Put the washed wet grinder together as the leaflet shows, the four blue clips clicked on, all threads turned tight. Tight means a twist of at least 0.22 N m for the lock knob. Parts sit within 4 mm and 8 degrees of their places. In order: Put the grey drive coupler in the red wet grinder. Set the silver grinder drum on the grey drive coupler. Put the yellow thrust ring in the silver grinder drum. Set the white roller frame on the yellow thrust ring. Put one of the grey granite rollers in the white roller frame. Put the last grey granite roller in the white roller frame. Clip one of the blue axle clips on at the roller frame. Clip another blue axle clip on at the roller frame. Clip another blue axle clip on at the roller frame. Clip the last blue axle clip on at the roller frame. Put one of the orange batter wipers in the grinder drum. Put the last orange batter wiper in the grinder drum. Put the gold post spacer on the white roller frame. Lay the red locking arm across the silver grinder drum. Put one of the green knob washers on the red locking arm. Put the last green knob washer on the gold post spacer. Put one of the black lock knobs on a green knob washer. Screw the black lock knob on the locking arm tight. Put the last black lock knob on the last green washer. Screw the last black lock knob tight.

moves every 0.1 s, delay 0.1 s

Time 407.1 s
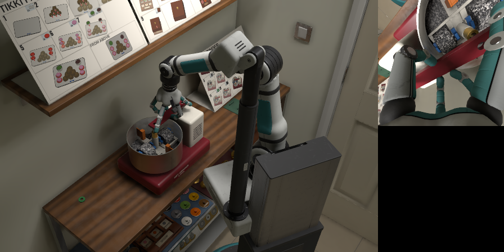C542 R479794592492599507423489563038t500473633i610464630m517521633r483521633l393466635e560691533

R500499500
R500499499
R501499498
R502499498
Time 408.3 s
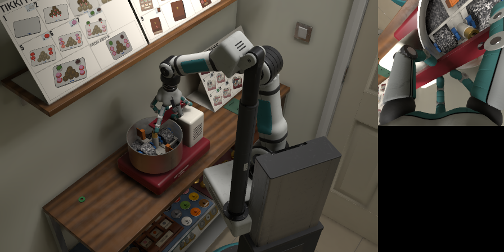C542 R480794592492599507423489563038t500473633i610464630m517521633r483521633l393466635e560691533

hold
R501500499
hold
R501500499
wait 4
R501502499
R501503499
R501505499
R501508499
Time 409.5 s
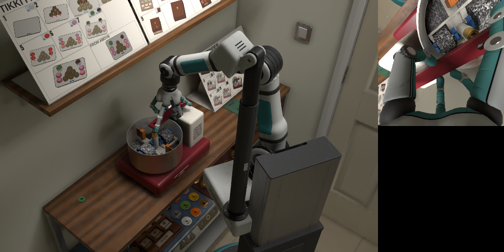C542 R479794592492599507423489563038t500473633i610464630m517521633r483521633l393466635e560691533

R501499500
hold
R501499500
hold
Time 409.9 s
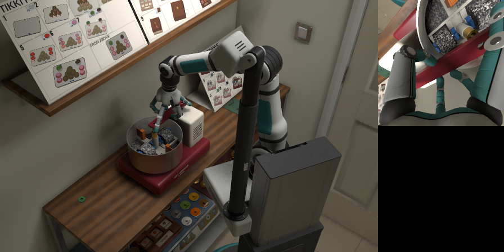C542 R479794592492599507423490563038t500473633i610464630m517521633r483521633l393466635e560691533

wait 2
R501499500
R501499501
R500499501
R500500499
R500500497
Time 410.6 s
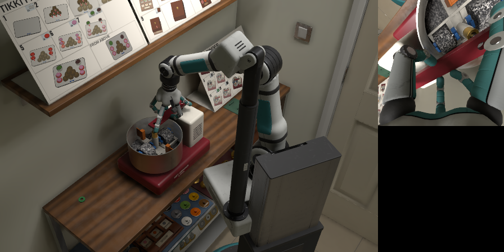C542 R479794592492599507423489563038t500473633i610464630m517521633r483521633l393466635e560691533

R502500496
R503500497
R504498499
R504498501
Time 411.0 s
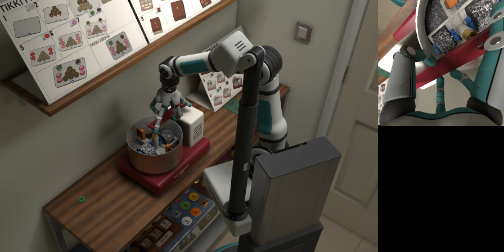C542 R479794591492599507423489563038t500473633i610464630m517521633r483521633l393466635e560691533

R504499502
R503499503
R502499504
R501500504
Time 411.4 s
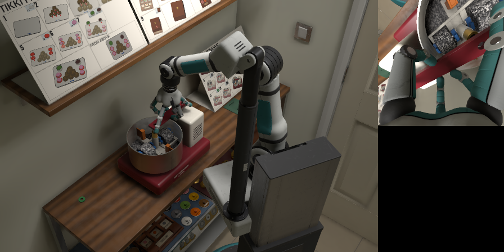C542 R479794592492599507423489563038t500473633i610464630m518520633r484521633l393466635e561691532

R501500503
R501500501
R502500500
hold
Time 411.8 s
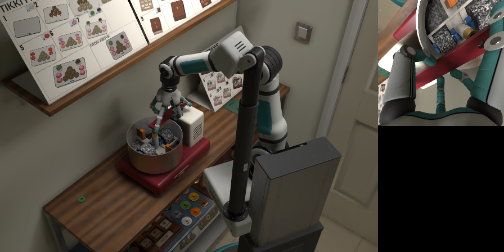C542 R479794592492599507423489563038t500473633i610464630m518520633r484521633l393466635e560691533

hold
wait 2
R502501501
R502503501
R502505501
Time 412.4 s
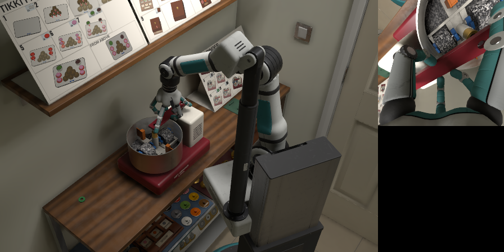C542 R479794592492599507423489563038t500473633i610464630m518520633r484521632l393466635e560691533

R502506501
R502505501
R502505500
R502505500
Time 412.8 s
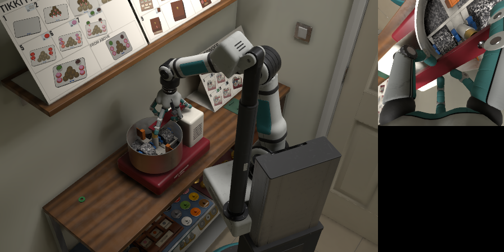C542 R479797592492599507423489563038t500473633i610464630m518520633r484521633l393466635e559691533

R502505501
R502505501
R502506501
R502505501
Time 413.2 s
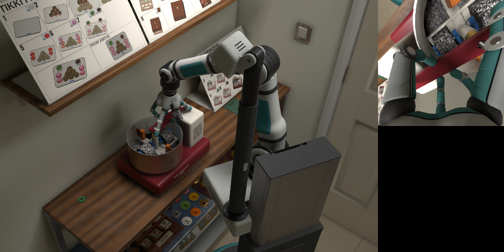C542 R479799592492599507423489563038t500473633i610464630m518520633r484521633l393466635e558691534

R502499500
hold
hold
hold
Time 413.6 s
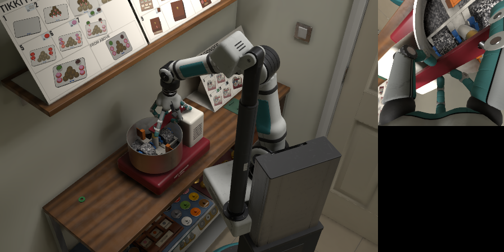C542 R479799592492599507423489563038t500473633i610464630m518520633r484521633l393466635e558691534

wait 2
R502499501
R502499502
R501499502
R501499501
R501499500
R502499499
hold
R503499499
